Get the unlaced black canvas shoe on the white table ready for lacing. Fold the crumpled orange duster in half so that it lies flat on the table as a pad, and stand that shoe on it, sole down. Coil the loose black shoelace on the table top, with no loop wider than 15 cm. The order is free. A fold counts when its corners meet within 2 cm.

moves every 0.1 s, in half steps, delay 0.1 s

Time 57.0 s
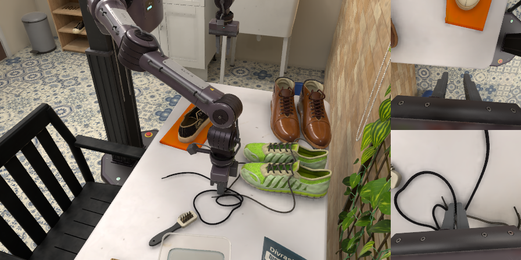C539 R513693412500600500522500597006e458594453 L525650559500600500405500532030e530554628

hold
hold
R495492503
R495472503
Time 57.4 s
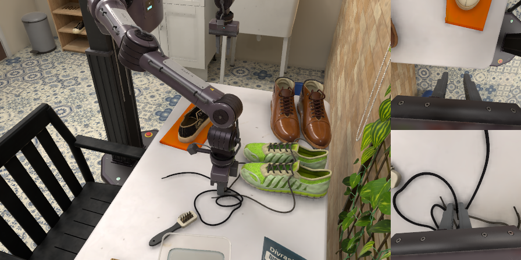C539 R513693412500600500522500597009e458594453 L525650559500600500405500532030e530554628

R493452507498498500500e480468484
R477446514498490500500
R456452523500482500500
R431466533500472500500
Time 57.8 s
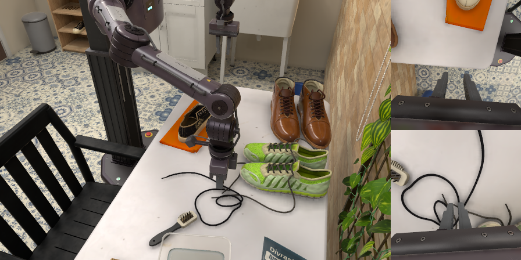C539 R510684414500600499517501598009e447586447 L525650559500600500405500533030e530554628

R412476542500464500500
R405480547502462500500
R407486547502462500517
R409498545500462500500
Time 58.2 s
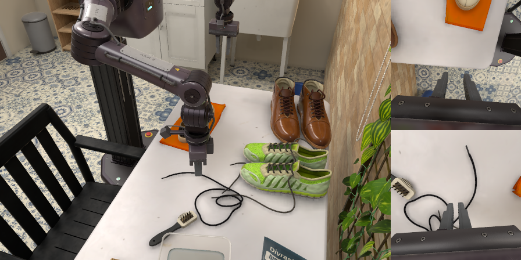C539 R494679421500600499495501600009e428583443 L525650559500600500405500533030e530554628

R418508541500466500500
R436512532500474500500
R456510521502484500500
R478504510502492500500
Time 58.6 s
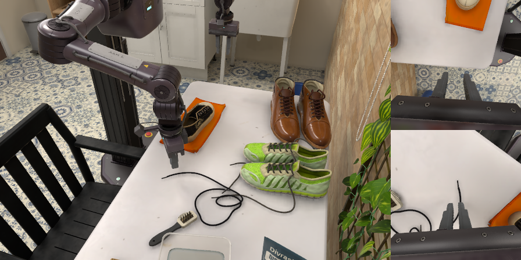C539 R477680429501600499470501595015e409582444 L525650559500600500405500532030e530554628

hold
hold
hold
hold
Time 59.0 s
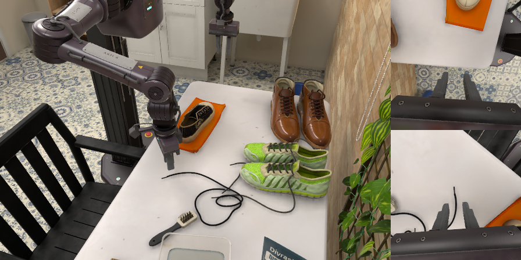C539 R474681430500600500467500594026e407582445 L525650559500600500405500533030e530554628

hold
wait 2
R500500500
hold
R500498502
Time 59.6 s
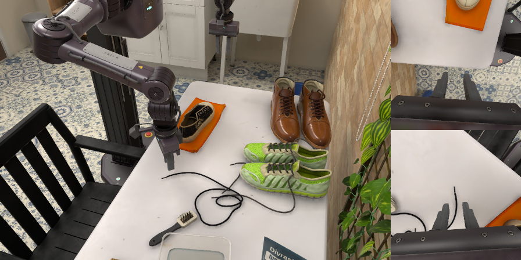C539 R474681430500600500467500594026e407582445 L525650559500600500405500532030e530554628

hold
R500498502
hold
R498510502
R498526502
R500536502
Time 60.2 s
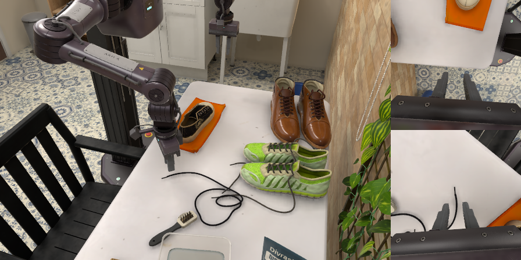C539 R474684430500600500467500594026e408583445 L525650559500600500405500532030e530554628

R500538502
R498536502
R500530502
R500518502
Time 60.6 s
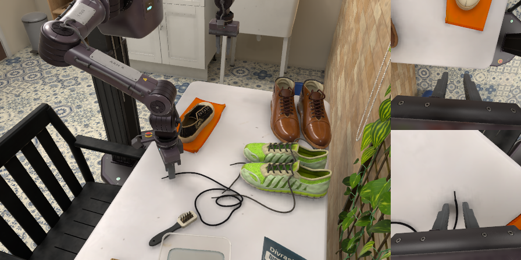C539 R474692430500600500467500594026e412584444 L525650559500600500405500532030e530554628

R498506502
hold
R499498504498500500474
hold
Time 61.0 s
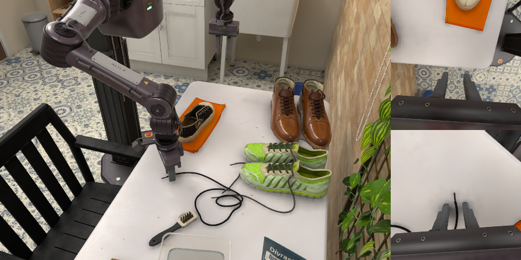C539 R474693430501600500467500594026e412585444 L525650559500600500405500533030e530554628

hold
hold
hold
hold
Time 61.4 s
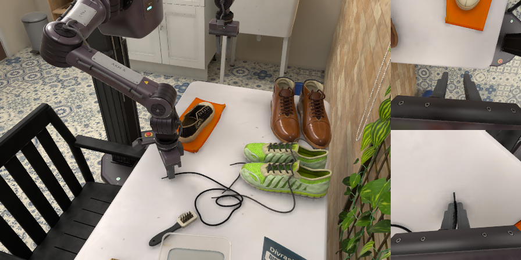C539 R474693430501600499467501594003e412585444 L525650559500600500405500532030e530554628

hold
hold
R497490481502478502500
R499482459502454502500
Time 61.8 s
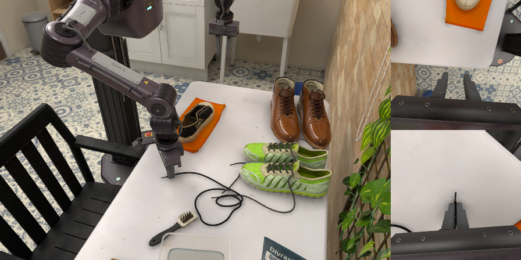C539 R474693428500600500461500592003e412585444 L525650559500600500405500532030e530554628

R507482446500432500500
R514484444498416500500e534494494
R522488445498410500500
R529494448498408500500
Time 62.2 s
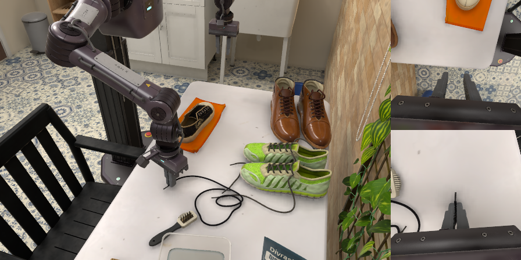C539 R477690416500600500416500555003e418584443 L525650559500600500405500533030e530554628

R532500457500406500500
R537498462500406500500
R538496466500406500500
R538496468498406500500
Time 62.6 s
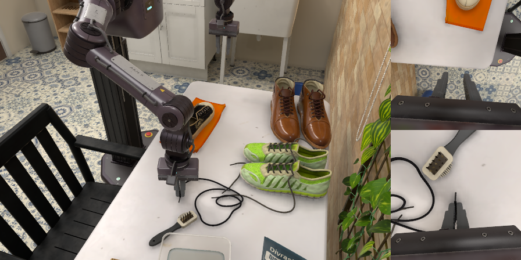C539 R485690406499600500401499487003e431585443 L525650559500600500405500533030e530554628

R540498470498406498500e571498510
R540498470500408500500e576504519
R540496470498408500500e572514520
R539496474494408497500e555518520
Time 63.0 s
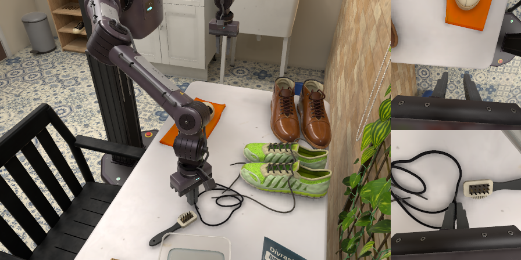C539 R494690399500600500433500426003e445586446 L525650559500600500405500533030e530554628

R537496474489408496500e540516517
R533498475485408495500e525512510
R531498475480410497500e513510504
R531498473480416497500e513510506
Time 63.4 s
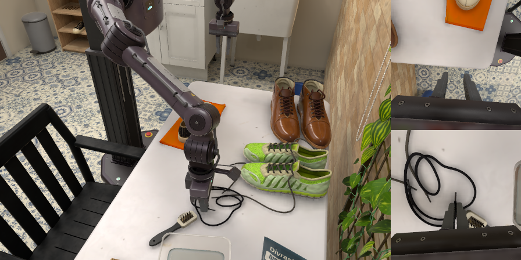C539 R502690393506599491496491401003e450587448 L525650559500600500405500532030e530554628

R526502476482434499500e519510507
R519500481484454499500e513514504
R510498490490476498500
R500498498
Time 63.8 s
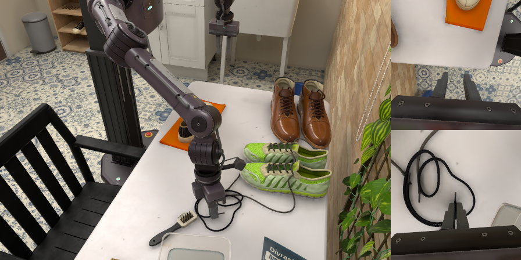C539 R507690388511598483531481407003e451588449 L525650559500600500405500533030e530554628

hold
R497496504500500500500
hold
R497498504500502500500
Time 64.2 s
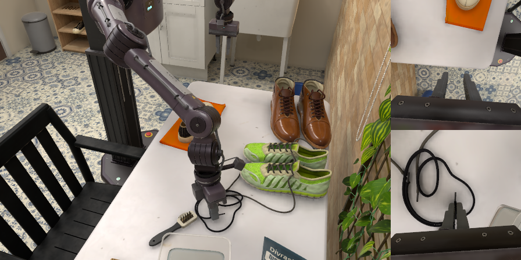C539 R507690388511598483532480407003e451589449 L525650559500600500405500532030e530554628

R496502501500510498500
R494504499502516498500
R494506499502516498500
R496504499501514496500
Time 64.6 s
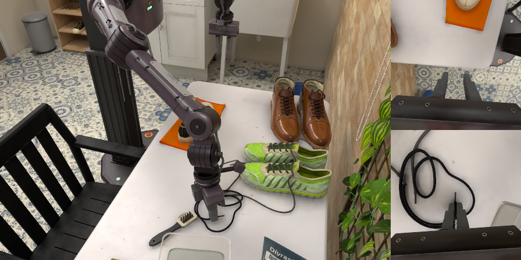C539 R507692387511598483525481405003e452590449 L525650559500600500405500532030e530554628

R496502501500510498500
hold
R497496504
hold
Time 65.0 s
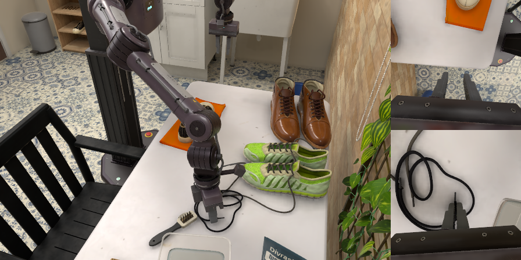C539 R506693387511598483519481404003e452591450 L525650559500600500405500533030e530554628

hold
hold
hold
R497494506
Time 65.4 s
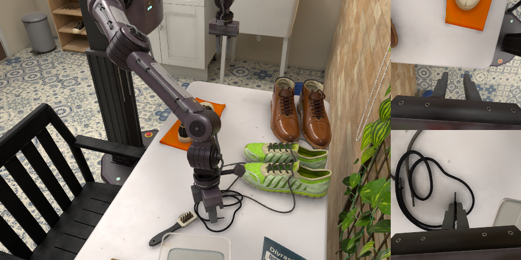C539 R506692387511598483519481404003e452591450 L525650559500600500405500532030e530554628

hold
hold
hold
R497498504500500500510
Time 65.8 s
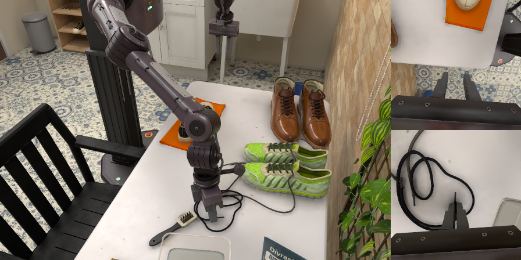C539 R506692387511598483519481404003e452591449 L525650559500600500405500532030e530554628

R497498504500500500507
hold
hold
R495488505
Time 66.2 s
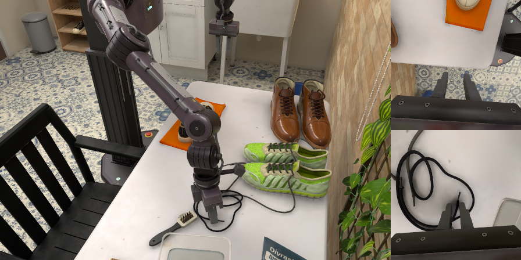C539 R506692387511598483519482404013e452591449 L525650559500600500405500532030e530554628

R494468509
R494452511
R494446511
R494442511500502500500
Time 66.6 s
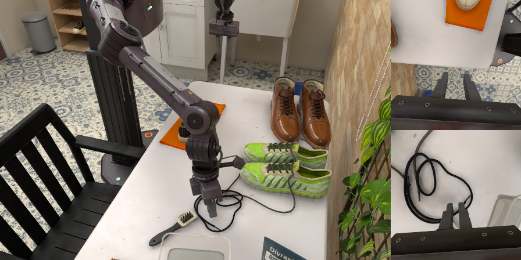C539 R505684388511598483519481404010e446585447 L525650559500600500405500533030e530554628

R498434514502506500500
R499428516504508501500
R501422516504510501500
R502428514504510503500
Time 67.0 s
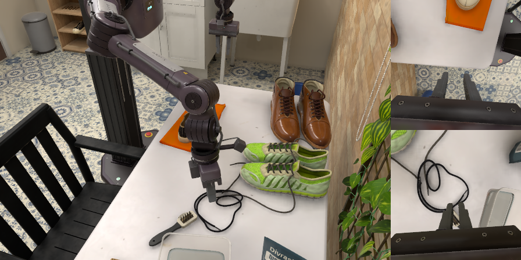C539 R505671390510598484514483403010e442580445 L525650559500600500405500532030e530554628

R500444512504508503500
R500464510
R499482506
hold
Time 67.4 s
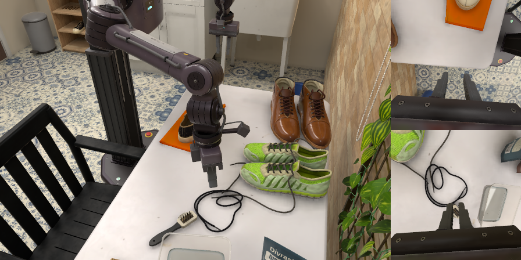C539 R506661392508599486510485402010e442575445 L525650559500600500405500532030e530554628

hold
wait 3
R500500502
hold
hold
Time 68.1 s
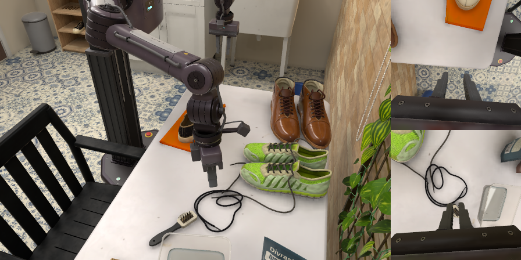C539 R506661392508599486510485402010e442575445 L525650559500600500405500533030e530554628

hold
R513514520503514496490
R532532540505530495500
R547548555507542495500
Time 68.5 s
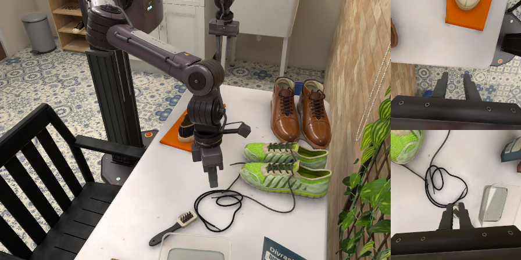C539 R508663394509599487503487401010e444577446 L525650559500600500405500532030e530554628

R558556563507550493500
R560562567508552491500
R556560564508550491500
R544554552505542493500
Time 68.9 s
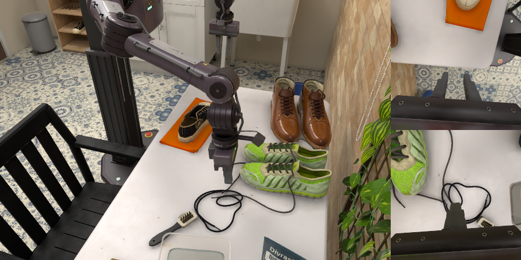C539 R521677408509599489466493406000e453584449 L525650559500600500405500532030e530554628

R532546538505530495500
R520542524503516496500
R510540514500506498500
R501532506500502500500
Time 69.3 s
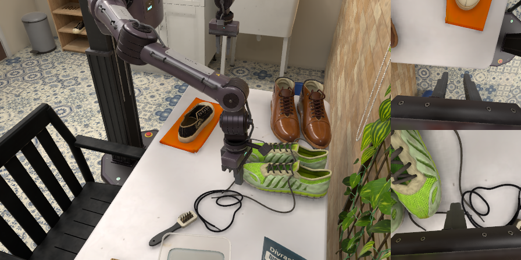C539 R528688414510599490448497414000e459591453 L525650559500600500405500533030e530554628

R496522497
R490510490
R486502487
R485496483
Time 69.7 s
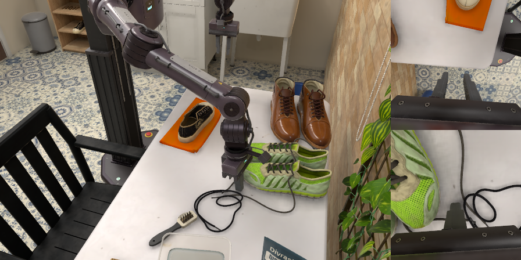C539 R527692413510599490448497415000e460593454 L525650559500600500405500533030e530554628

R485496483
R484496485
R486496487
R496494499
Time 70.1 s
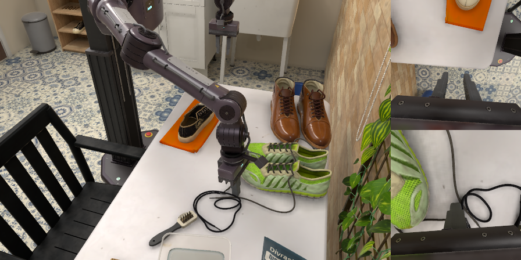C539 R524692409510599490448497415000e459593453 L525650559500600500405500533030e530554628

R504488511
R506468513
R499448508
R490438500500498500500
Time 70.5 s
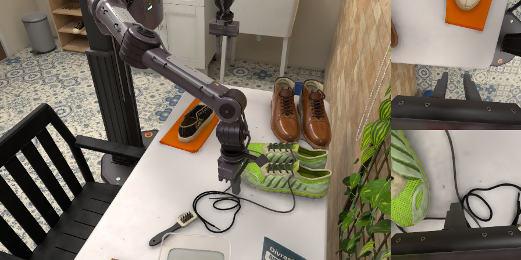C539 R525688410510599490448497415000e457589452 L525650559500600500405500532030e530554628

R481434493500494502500
R465424480499488504500
R450418471499484506500
R443416466499482506500
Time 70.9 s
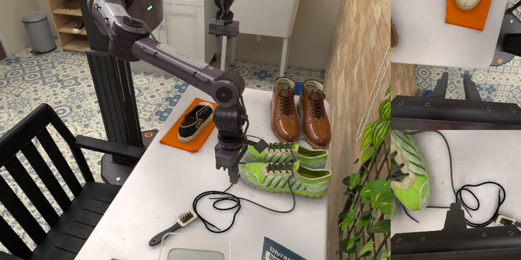C539 R521675407509599490452496412000e452584449 L525650559500600500405500532030e530554628

R445420466499480506500
R456436474499484504500
R469454482499490504500e492478499
R483476493e506484503
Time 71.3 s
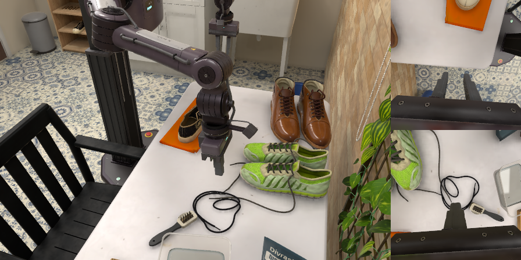C539 R510659400507599491465494407000e444576446 L525650559500600500405500533030e530554628

R496490499
hold
R497498504
hold
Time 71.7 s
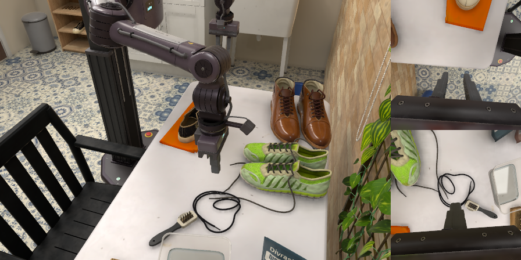C539 R508656398506599491467493406000e444574446 L525650559500600500405500532030e530554628

hold
R488486524511498494540 L498498502500498500540
R478474545522498488540e459492491 L500500502500498500540
R471466554529498483540e445488491 L497498504500500500540
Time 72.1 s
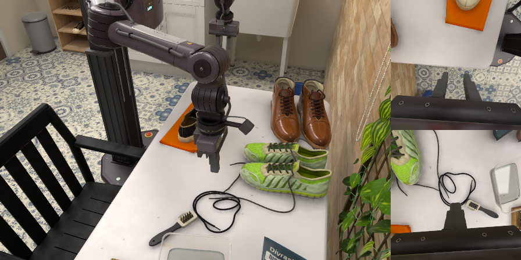C539 R507655400507600494467497406000e441574445 L525650559500600500405500532030e530554628

R468464559534498481540e446494493 L497498504500502500540
R467464561536498482540e448500495 L500498502500500500540
R469466562536498482540 L500500502500500500540
R469466562534498481540 L500500502500500500540
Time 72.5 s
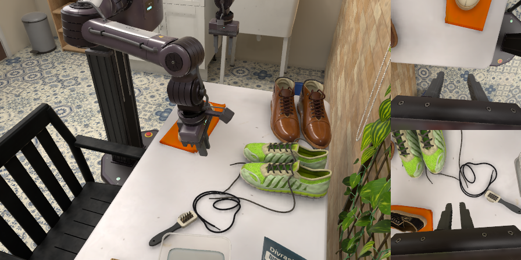C539 R501648412521596518470524408021e427573443 L525650559500600501405499532054e530554628

R469464562534496481540 L499500504500500500540
R467464561534496481540 L497498504500500500528
R468466557533498483540
R473470550529498487531
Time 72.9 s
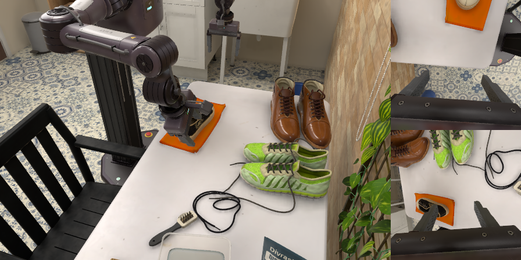C539 R494641425533585541477550416079e414576444 L525650559499600501405499532110e530554628

R479476541522498488500 L500500502
R487486528515498493500
R494494513
hold
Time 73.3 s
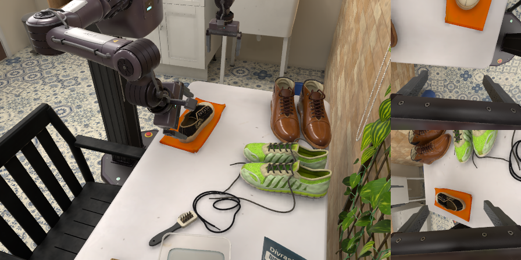C539 R490636433540573556483565426110e407577445 L525650559499600501405499532110e530554627

hold
hold
hold
hold
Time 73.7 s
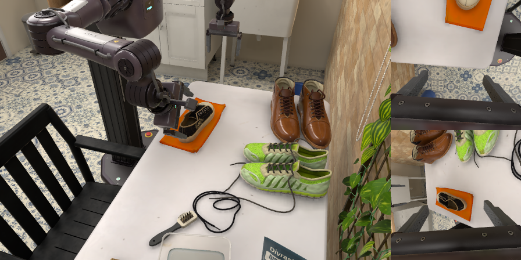C539 R490636433539573556483566427110e407577445 L525650559499600501405499532110e530554627

hold
hold
hold
hold
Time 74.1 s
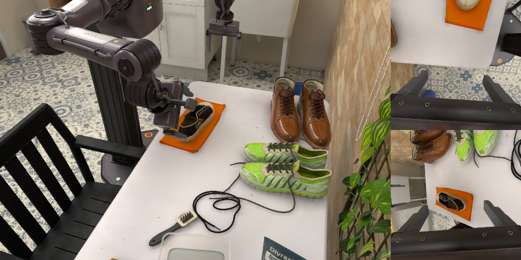C539 R490636433539573556483566427110e407577445 L525650559499600501405499532110e530554627

hold
hold
hold
hold
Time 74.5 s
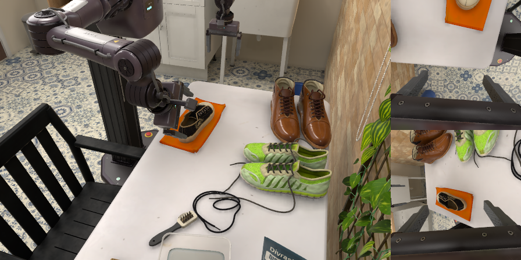C539 R490636433539573556483566427110e407577445 L525650559499600501405499532110e530554627

done
